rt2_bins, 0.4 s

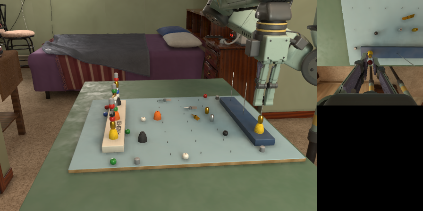R 478 156 122, 0 0 -100, 1 -100 0, 13. Base. Camera 774 783 355, -7 -93 -37, -100 8 0

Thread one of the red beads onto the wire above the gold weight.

0 128 128 110 128 128 128 237 128 128 128
